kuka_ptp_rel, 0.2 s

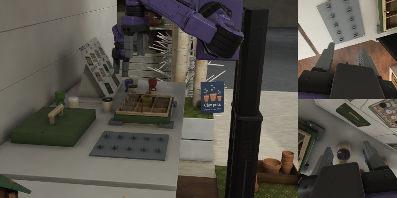R joints 118 31 39 104 -55 -58 30, 487 -164 118, 2 4 -100, 65 -76 -2, 71. L joints 142 103 62 126 -19 -153 62, 339 420 319, 0 0 -100, -50 -87 0, 57. Torso joints 833. Base. Camera 174 1701 533, 9 -96 -28, -100 -10 2

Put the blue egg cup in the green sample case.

R: PTP_REL {A1 0.38, A2 10.85, A3 -2.28, A4 4.15, A5 -7.61, A6 3.60, A7 -10.58}
L: PTP_REL {A1 0.06, A2 0.13, A3 -0.14, A4 -0.04, A5 -0.19, A6 0.05, A7 -0.20}
